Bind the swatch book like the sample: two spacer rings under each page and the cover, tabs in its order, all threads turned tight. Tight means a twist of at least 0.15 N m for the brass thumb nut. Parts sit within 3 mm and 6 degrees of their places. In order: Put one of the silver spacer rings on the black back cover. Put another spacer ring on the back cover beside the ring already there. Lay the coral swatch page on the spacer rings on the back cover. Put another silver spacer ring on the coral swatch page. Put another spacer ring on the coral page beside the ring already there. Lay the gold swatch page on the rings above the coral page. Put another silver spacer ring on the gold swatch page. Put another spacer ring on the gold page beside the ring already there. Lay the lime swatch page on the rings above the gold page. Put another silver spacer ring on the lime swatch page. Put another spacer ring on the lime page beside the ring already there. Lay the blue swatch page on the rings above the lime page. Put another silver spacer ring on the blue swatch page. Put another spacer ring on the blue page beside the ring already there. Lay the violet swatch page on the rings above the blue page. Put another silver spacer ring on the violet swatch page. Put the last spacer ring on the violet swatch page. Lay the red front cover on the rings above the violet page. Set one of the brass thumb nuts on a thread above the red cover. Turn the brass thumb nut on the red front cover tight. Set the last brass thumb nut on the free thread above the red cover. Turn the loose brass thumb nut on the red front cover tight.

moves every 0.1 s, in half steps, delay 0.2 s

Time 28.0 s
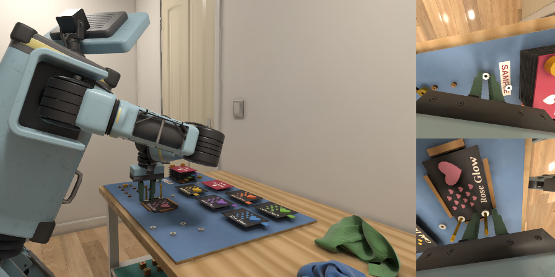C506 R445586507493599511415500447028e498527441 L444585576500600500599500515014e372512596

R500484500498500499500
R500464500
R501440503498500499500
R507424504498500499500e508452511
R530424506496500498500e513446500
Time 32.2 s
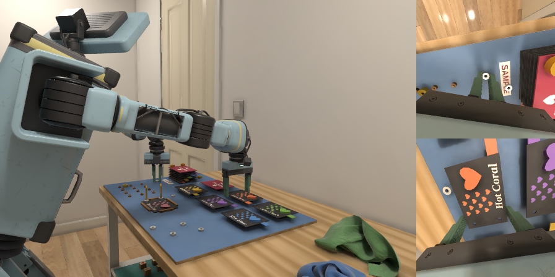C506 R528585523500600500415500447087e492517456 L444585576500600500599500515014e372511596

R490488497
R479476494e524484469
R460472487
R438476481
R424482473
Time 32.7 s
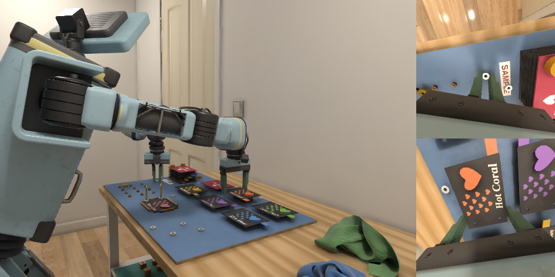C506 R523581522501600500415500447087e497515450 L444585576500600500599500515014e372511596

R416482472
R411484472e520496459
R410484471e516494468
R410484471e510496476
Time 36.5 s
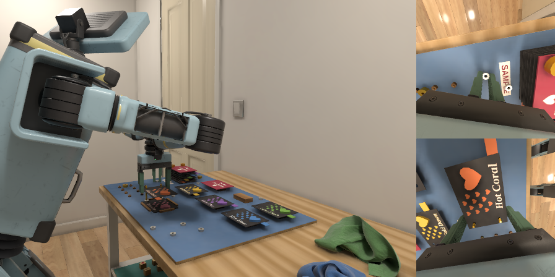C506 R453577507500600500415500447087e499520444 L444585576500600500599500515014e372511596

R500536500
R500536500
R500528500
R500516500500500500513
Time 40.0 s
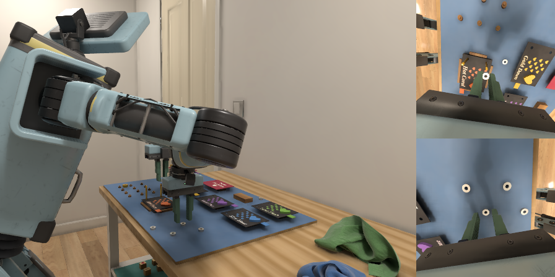C506 R483586456500600500415500447028e505516384 L458567511500600500585500552014e416510576

R500506500500500500476 L499512502
L500510500
L500508500
L500506500
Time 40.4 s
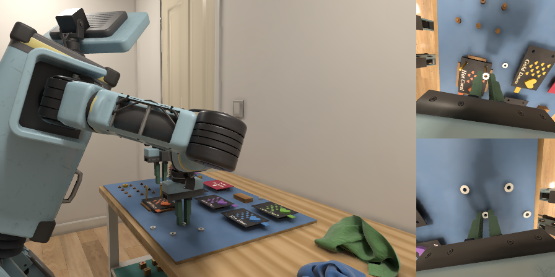C506 R483588456500600500415500447013e505517384 L458570512500600500585500552014e415512576

hold
L500500500
hold
L500500500
L500510500
L500520500
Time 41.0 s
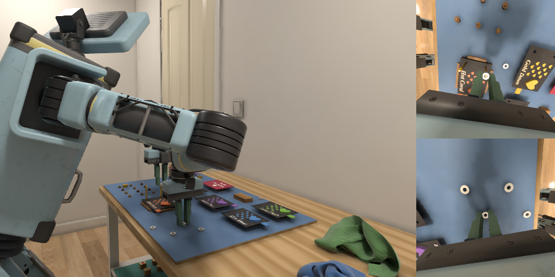C506 R483588456500600500415500447013e505517384 L458571512500600500585500552014e415512576

L500532500
L500538500
L499538502
L499532502
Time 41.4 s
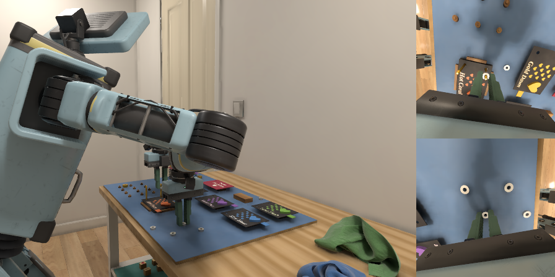C506 R483588456500600500415500447013e505517384 L458576512500600500585500552014e414516576

L500522500
L500512500500500500514
L500506500
hold
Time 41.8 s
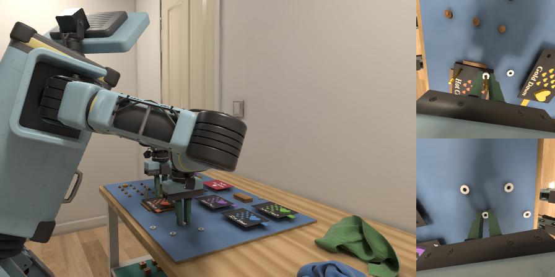C506 R483588456500600500415500447013e505517384 L458582512500600500585500553014e414519575

hold
hold
hold
R495488506 L500484500
R488476516 L500466500e505474503
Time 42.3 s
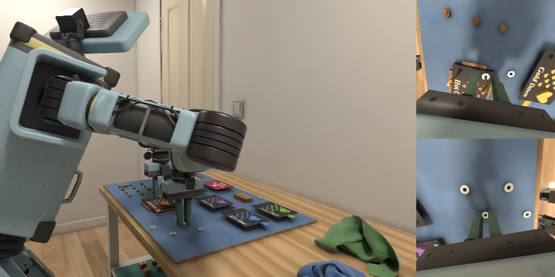C506 R483588456500600500415500447013e505517384 L458583512500600500585500553028e414519575

R473470536 L500444500
R460470554 L503432504
R451470567e516498590 L514438527
R446474574e510498601 L524456550
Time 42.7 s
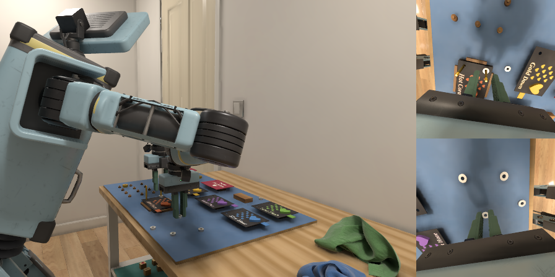C506 R477582464500600500415500447013e507517393 L458572512500600500585500552028e414512577

R445474575e502502604 L531480569
R442474576e495502605 L537496579
R445474575e490498602 L534508579502500501500
R444474577 L535508582
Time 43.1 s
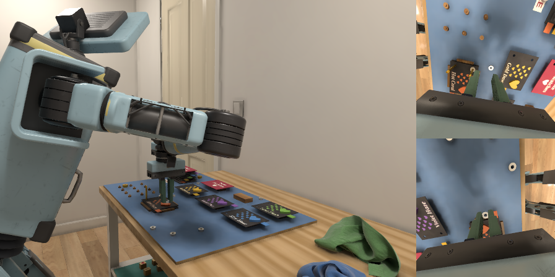C506 R465576480500600499415500447013e508516416 L464566526500600499585500552028e410508581

R443474574 L535510582
R443474574 L534508579
R448478568 L532508571
R454482562 L529506563
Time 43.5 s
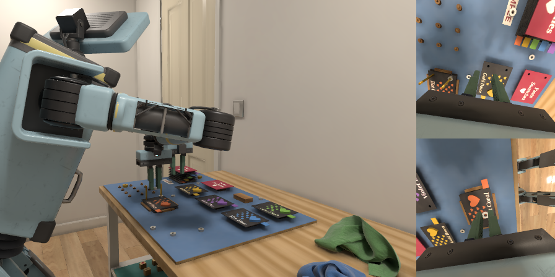C506 R453570497501600499415500447013e503516438 L472568543499600500585501552028e406508583

R466492546 L522504546
R479502530 L513502529
R490508515 L507500512
R497508505 L503500504
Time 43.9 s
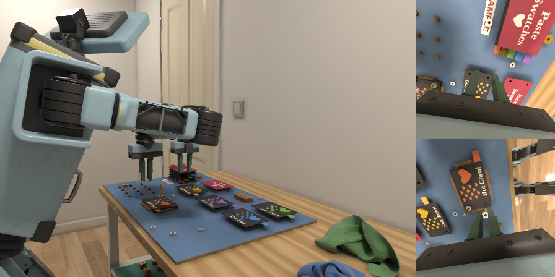C506 R445568507501600500415500447013e497515450 L477569554500600500585500552028e406509584

hold
hold
hold
hold
hold
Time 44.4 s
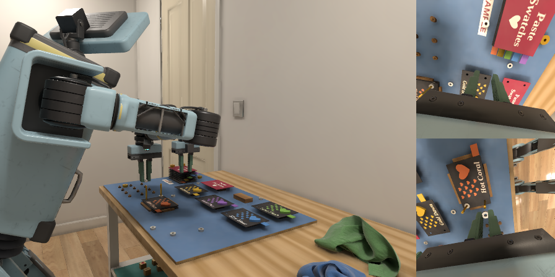C506 R444569508501600500415500447013e496516451 L477569554500600500585500552028e406509584

R504508493
R506516487
R505516489
R504514497
R502514501
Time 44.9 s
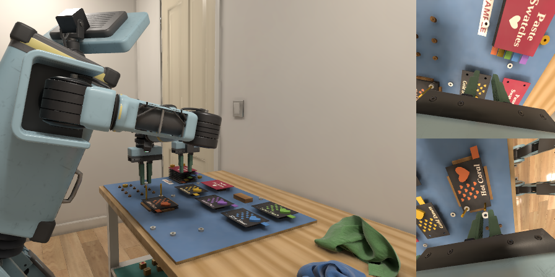C506 R445572506501600500415500447013e497517449 L477569554500600500585500552028e406509584

R500518500e500502500
R500526500
R500534500
R500540500
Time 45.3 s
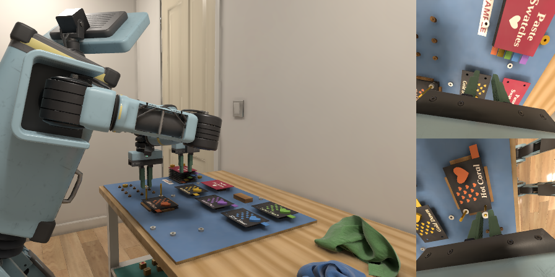C506 R445575506501600500415500447013e497518448 L477569554500600500585500552028e406509584

R500542500
R500530500
R500518500500500500515
hold
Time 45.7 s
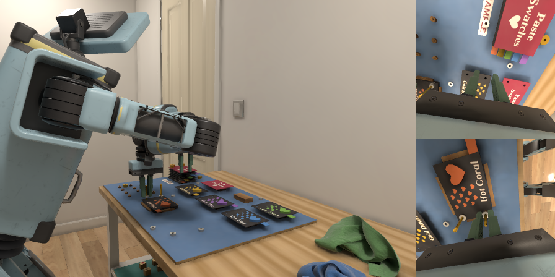C506 R445584506501600500415500447013e496523448 L477569554500600500585500552028e406509584

hold
R500500500
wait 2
R500484500502506501500 L504506487500500500540
R500464500503514499500 L509512473500500500540e517500488
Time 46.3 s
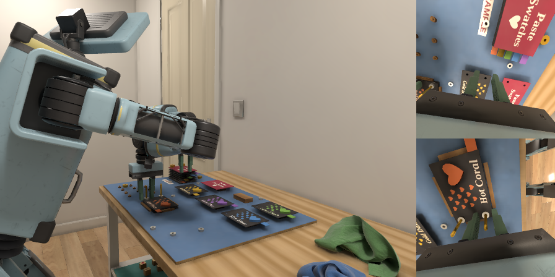C506 R445585506501600500415500447028e496524448 L477569554500600500585500552028e406509584

R504442497503520499500 L512520457500500500540
R513428497504524500500 L514524449500500500540
R541432489504526500500 L516530445500500500540
R571448482504528500500 L516530450500500500534
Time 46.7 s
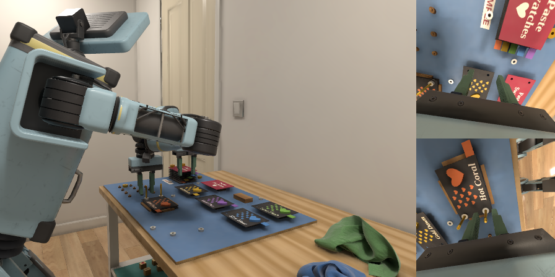C506 R446575506501600502410502457028e498519447 L479572547500600500585500552065e411511580

R590474480506528501500e534478432 L511528461
R595496480505528498500 L506524474
R598506482505528498500 L502516487
R601512485504528500500 L501508498
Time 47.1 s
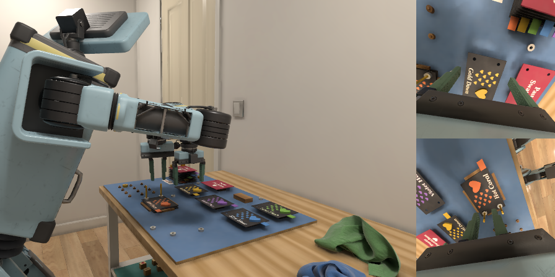C506 R462566502502600506403503478028e505514433 L482578538500600500585500552107e415514575

R604514489504530500500
R599514493505528498500
R601514499505528498500 L500500500
R600514505507530499500e503498475
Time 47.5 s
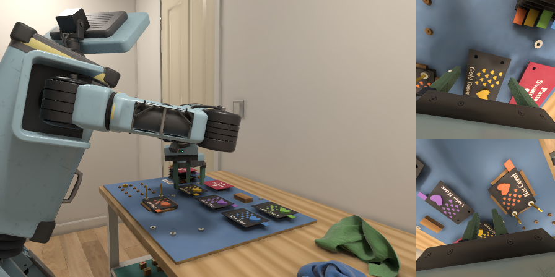C506 R484569499504600509400504500028e508515420 L482580537500600500585500552107e416515575

R601514512507530499500
R601512517505528498500
R598514524505528498500
R595514529505528498500
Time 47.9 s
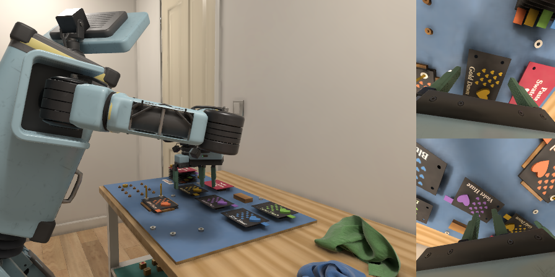C506 R504571500506599512402504519028e508515417 L482580537500600500585500552107e416515575

R595514534504528500500
R591514536507528499500e492498547
R590514540507528499500
R586512543505528498500
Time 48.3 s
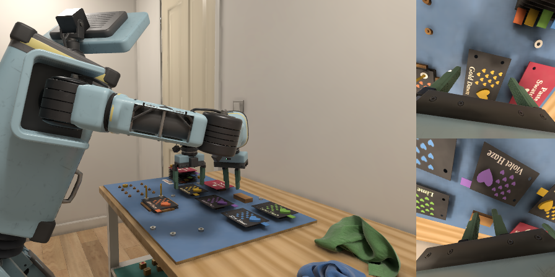C506 R528575507509599514409503542028e506517425 L482580537500600500585500552107e416515575

R574518541505526498500
R563524536505524498500
R543530526505520498500
R523532516503516499500
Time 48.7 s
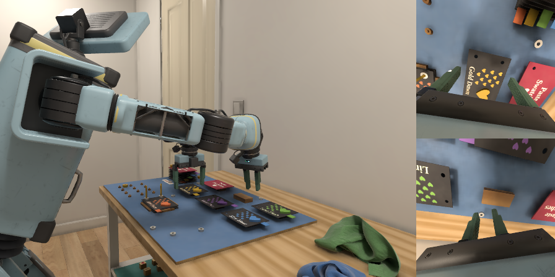C506 R544578515513598515419501558028e503517437 L482580537500600500585500552107e416515575

R509524509503510499500
R503512504501506498500
R502506501
hold
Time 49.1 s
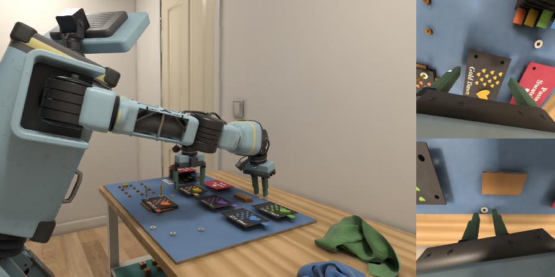C506 R551584518515598516427500568028e497519447 L482580537500600500585500552107e416515575

hold
hold
hold
R500508500 L501510498
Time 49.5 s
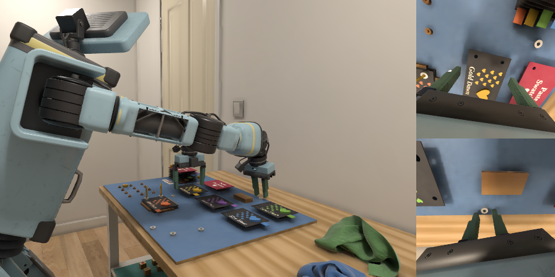C506 R551585518516597516427501569028e497519448 L482580537500600500585500552107e416515575

R502516501502500501493 L502518496500500500489
R500514500 L502516496
R501506498 L501508498
hold
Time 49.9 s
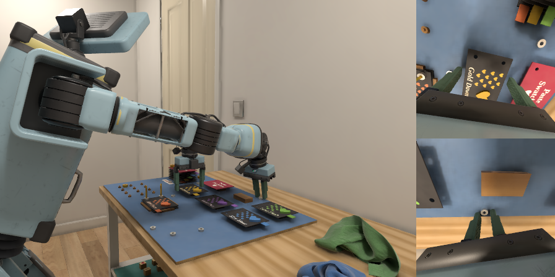C506 R551587518515597517427500569021e496520448 L483583536500600500585500552096e416517574

R500502500
R499502502500500500479 L500500500500500500483
hold
R500500500
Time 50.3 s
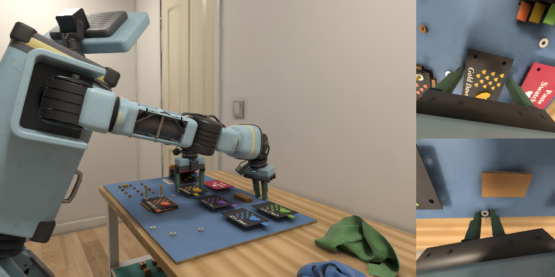C506 R551587518515597517427500569015e496520448 L483583536500600500585500552087e416517574

hold
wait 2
L498484499
L497466496
L492448485e501468507
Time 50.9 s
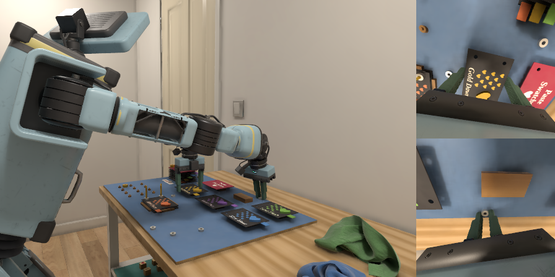C506 R551587518515597517427500569015e496520448 L482582536500600500585500552087e416516574

L484438470
L473442451
L465456436
L459474426
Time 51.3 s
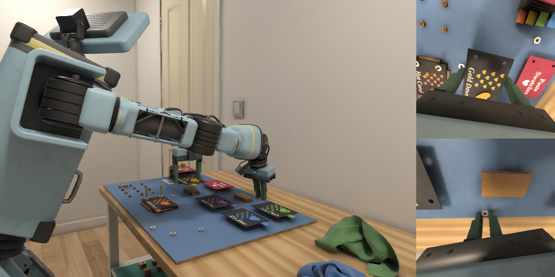C506 R551587518515597517427500569015e496520448 L479570530500600500585500552087e416510575

L456488422
L454500421e518500482
L454508421
L457510425
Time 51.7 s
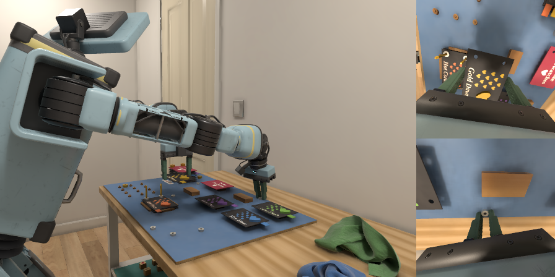C506 R551587518515597517427500569015e496520448 L469566513500600501585500552087e419509573

L461512434
L471510450
L481508466
L489504481
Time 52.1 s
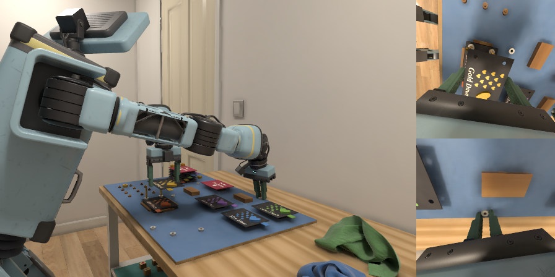C506 R551587518515597517427500569015e496520448 L460569499500600501585500552087e424512567

L495502491
L497500496
hold
hold
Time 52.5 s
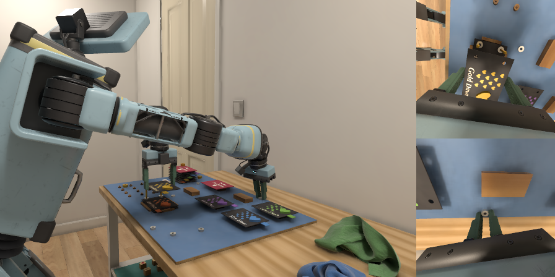C506 R551587518515597517427500569015e496520448 L459569496500600501585500552087e425513566

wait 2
L494502513
L488506521
L488508519
L492508512500498500500
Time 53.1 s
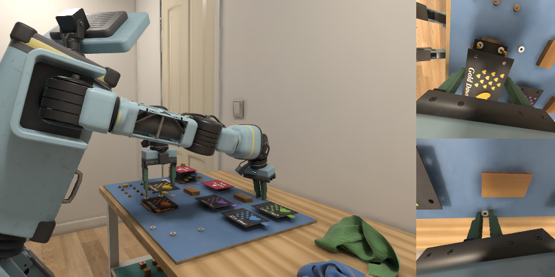C506 R551587518515597517427500569015e496520448 L458570498500600501585500552087e423513568

L495508506
L497508501
L500510500
L500512500
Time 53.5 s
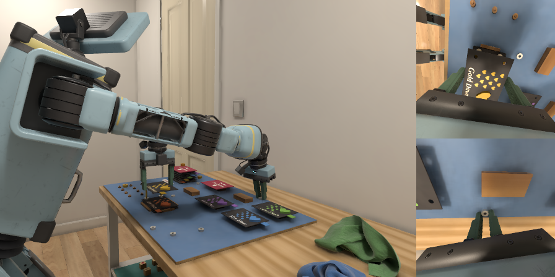C506 R551587518515597517427500569015e496520448 L456571500500600501585500553087e421514569

L500512500
L500512500e501500498
L500508500
L500506500
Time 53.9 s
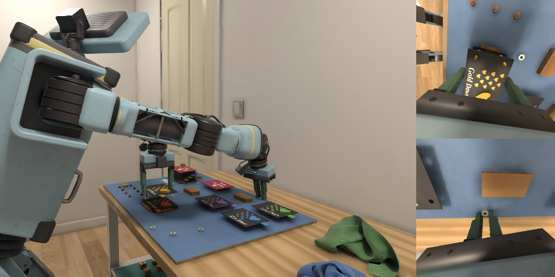C506 R551587518515597517427500569015e496520448 L456574500500600500585500553087e421515569

hold
hold
L503502499
L504500497
hold
